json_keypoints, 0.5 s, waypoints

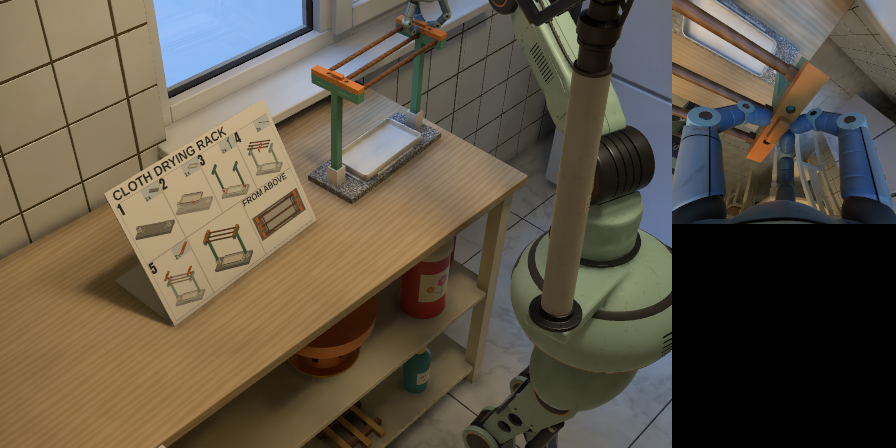R 607 -249 291, -1 -3 -100, 5 -100 3, 17, tips 0 -22 131, 9 10 130, -10 10 129. Base. Camera -475 1180 1289, 51 -54 -67, -72 -69 0
{"arm": {"points": [608.2, -246.0, 411.0, 606.2, -230.6, 290.6, 608.2, -267.9, 291.6], "thumb": [0.0, -22.4, 131.1], "index": [8.6, 10.1, 129.6], "middle": [-10.4, 10.1, 129.3]}, "base": [0.0, 0.0, 0.000]}

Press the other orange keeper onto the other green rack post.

{"arm": {"points": [609.3, -245.8, 399.4, 607.5, -238.8, 279.2, 608.6, -259.2, 279.7], "thumb": [0.0, -1.9, 116.6], "index": [0.6, -7.6, 118.9], "middle": [-2.1, -6.6, 119.8]}}
